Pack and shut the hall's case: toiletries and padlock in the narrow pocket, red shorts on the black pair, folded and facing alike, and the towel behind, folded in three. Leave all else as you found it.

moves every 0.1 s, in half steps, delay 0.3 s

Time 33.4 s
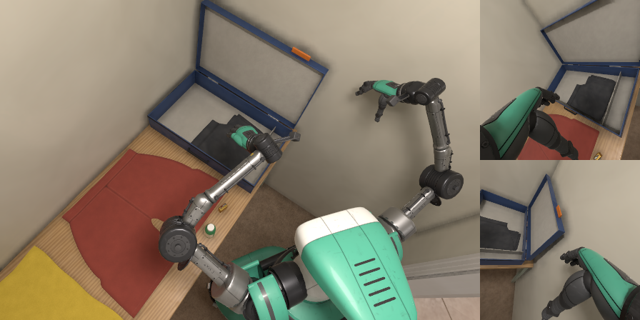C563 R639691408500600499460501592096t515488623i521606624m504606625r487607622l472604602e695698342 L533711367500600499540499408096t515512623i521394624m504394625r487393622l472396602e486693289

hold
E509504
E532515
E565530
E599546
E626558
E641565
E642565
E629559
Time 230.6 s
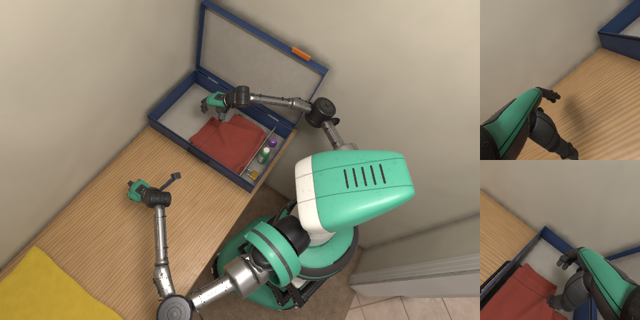C563 R506758429500600500415500553060t515509624i524584625m506585625r490540566l479539560e611726421 L446775340500600500582500442096t515512623i524394624m506394625r490459566l478461559e488726244

L441520426500490502500
L445520424500490502500
L447518422500490500500
L447518422500492500500
L445518422500492502500e513502482
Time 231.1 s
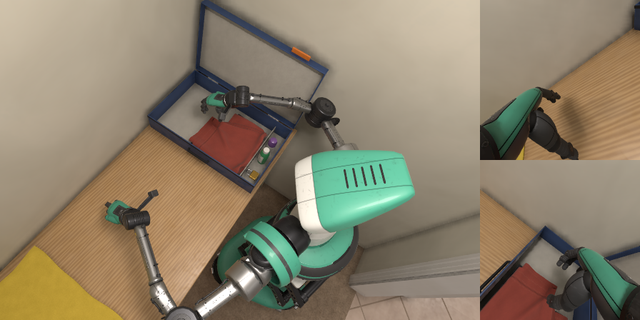C563 R506758429500600500415500553060t515509624i524584625m506585625r490540566l479539560e611726421 L429780322500600500587500451096t515512623i524394624m506394625r490459566l478461559e493724237

L445520422500490502500
L445518422502490502500
L447522422500490502500
L445520422500492502500
L447520422500492500500
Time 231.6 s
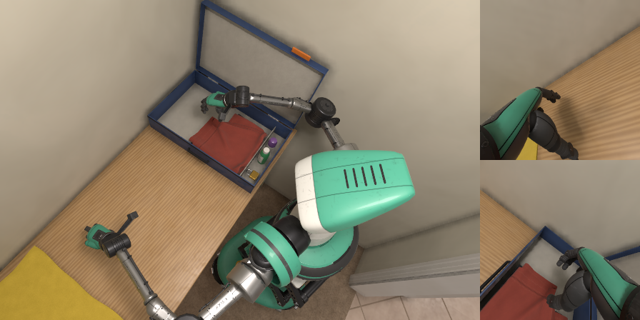C563 R506758429500600500415500553060t515509624i524584625m506585625r490540566l479539560e611726421 L415785302499600500591501458096t515512623i524394624m506394625r490459566l478461559e497724232

L447518422500490500500
L447518424500490502500
L449522426498492502500
L452524428498494502500
L456528435
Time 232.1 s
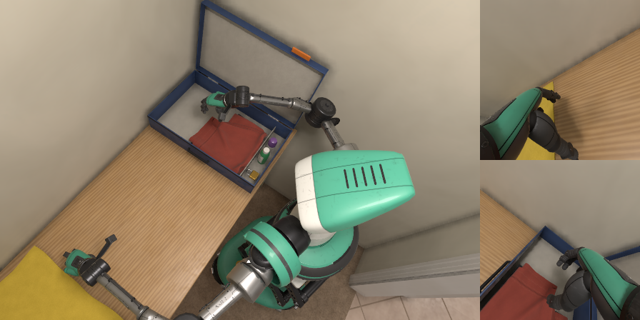C563 R506758429500600500415500553060t515509624i524584625m506585625r490540566l479539560e611726421 L402790282500600501594501465096t515512623i524394624m506394625r490459566l478461559e496724233

L462530441500498502500
L470532453
L477532463
L483534475
L489534482
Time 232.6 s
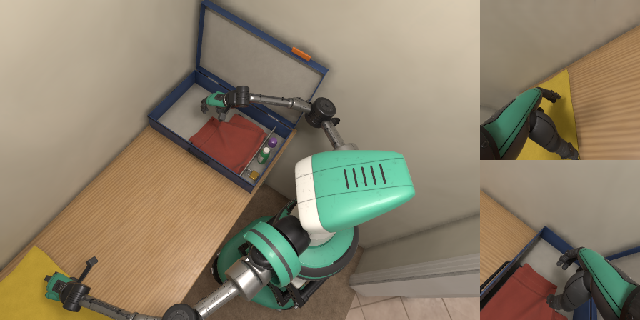C563 R506758429500600500415500553060t515509624i524584625m506585625r490540566l479539560e611726421 L390797264499600501595501469096t515512623i524394624m506394625r490459566l478461559e492727238

L494530490
L498526494
L500516498
hold
hold
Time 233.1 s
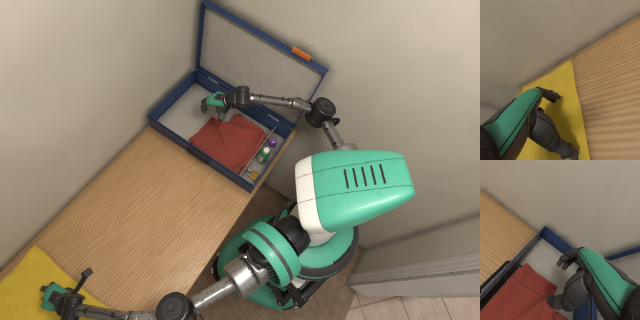C563 R506758429500600500415500553060t515509624i524584625m506585625r490540566l479539560e611726421 L386805258499600501595502469096t515512623i524394624m506394625r490459566l478461559e488731244

hold
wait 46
L500504500
L500508500
L500510502
L500510502
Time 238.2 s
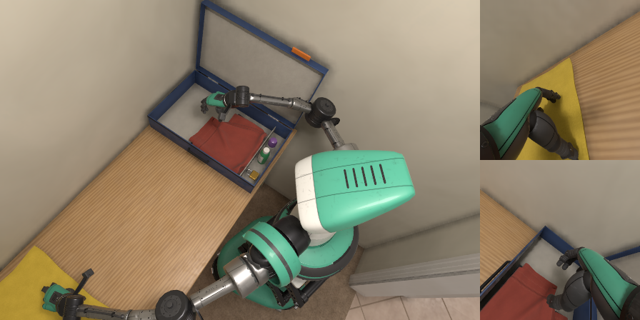C563 R506758429500600500415500553060t515509624i524584625m506585625r490540566l479539560e611726421 L386807258498600501595502470096t515512623i524394624m506394625r490459566l478461559e488732245

hold
hold
hold
hold
hold
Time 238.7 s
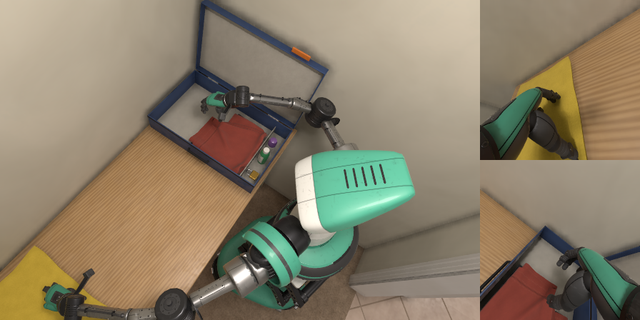C563 R506758429500600500415500553060t515509624i524584625m506585625r490540566l479539560e611726421 L386810258498600500595502469096t515512623i524394624m506394625r490459566l478461559e487733246

hold
L500502500
hold
L500504500t500499500
hold
L500504498
hold
L500504500
Lt500498500
Lt501496501
hold
